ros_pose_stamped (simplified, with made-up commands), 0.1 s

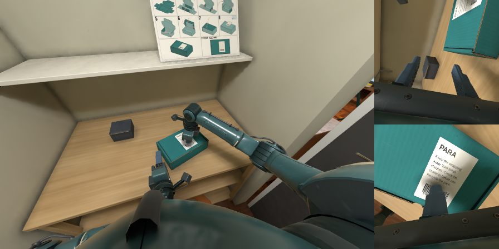R 521 -126 93, 12 5 -99, 88 -47 9, 0. L 404 20 148, 97 2 -24, -24 -9 -97, 60. Base. Head -14 43. Camera 109 -20 608, 71 -17 -68, -24 -97 0
right_pose: {position: {x: 0.5211, y: -0.1255, z: 0.0934}, orientation: {x: 0.855, y: 0.515, z: 0.067, w: 0.010}}
right_gripper: {position: 0.0000}
left_pose: {position: {x: 0.4037, y: 0.0205, z: 0.1482}, orientation: {x: -0.584, y: 0.527, z: -0.450, w: 0.423}}
left_gripper: {position: 0.0603}
base: {forward: 0.0000, left: 0.0000, turn_left: 0.000}
head: {pan: -0.239, tilt: 0.751}

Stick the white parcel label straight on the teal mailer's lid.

right_pose: {position: {x: 0.5195, y: -0.1261, z: 0.0806}, orientation: {x: 0.855, y: 0.515, z: 0.065, w: 0.009}}
right_gripper: {position: 0.0023}
left_pose: {position: {x: 0.4042, y: 0.0207, z: 0.1476}, orientation: {x: -0.584, y: 0.527, z: -0.450, w: 0.423}}
base: {forward: 0.0001, left: 0.0000, turn_left: 0.000}
